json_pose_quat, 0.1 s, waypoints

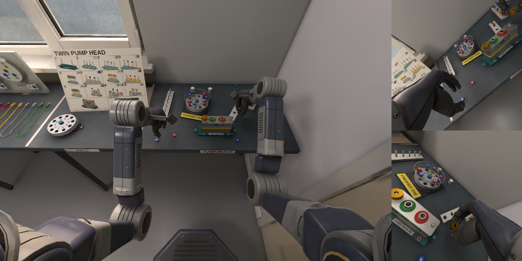R 625 -202 116, 0 0 -100, 99 11 0, 19, tips 15 29 124, 24 63 126, 7 63 125, -10 41 57, -22 41 51. L 503 140 133, -1 1 -100, -99 13 1, 31, tips 15 -24 124, 24 -70 125, 6 -70 125, -10 -40 66, -22 -39 59. Base. Head 0 52. Camera 109 0 636, 61 0 -79, 0 -100 0
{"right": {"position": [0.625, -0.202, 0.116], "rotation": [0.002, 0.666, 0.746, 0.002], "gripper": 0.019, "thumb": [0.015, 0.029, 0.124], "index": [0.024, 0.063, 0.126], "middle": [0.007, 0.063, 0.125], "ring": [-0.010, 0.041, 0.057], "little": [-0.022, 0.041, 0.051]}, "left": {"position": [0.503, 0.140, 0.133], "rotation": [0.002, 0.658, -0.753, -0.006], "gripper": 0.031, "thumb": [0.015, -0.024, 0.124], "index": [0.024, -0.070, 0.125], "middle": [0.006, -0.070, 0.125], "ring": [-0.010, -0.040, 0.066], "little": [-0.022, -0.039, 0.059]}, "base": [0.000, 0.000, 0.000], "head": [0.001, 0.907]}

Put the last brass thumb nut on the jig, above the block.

{"right": {"position": [0.604, -0.161, 0.132], "rotation": [0.002, 0.630, 0.777, 0.001], "gripper": 0.005, "thumb": [0.016, 0.039, 0.121], "index": [0.023, 0.057, 0.124], "middle": [0.006, 0.060, 0.124], "ring": [-0.010, 0.042, 0.056], "little": [-0.021, 0.041, 0.051]}, "left": {"index": [0.024, -0.070, 0.126], "middle": [0.006, -0.071, 0.126], "ring": [-0.009, -0.040, 0.065], "little": [-0.021, -0.039, 0.059]}, "base": [-0.001, 0.000, 0.000], "head": [0.011, 0.907]}
